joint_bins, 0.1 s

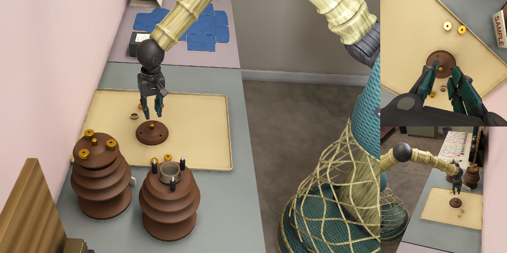R joints 136 28 6 88 -33 -51 -74, 808 -445 946, 0 -2 -100, 99 -17 0, 30. Torso joints 601. Base. Camera 1189 420 1765, -39 -62 -69, -87 49 5

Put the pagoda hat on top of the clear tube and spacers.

125 132 128 128 126 133 124 68 128 128 128 128
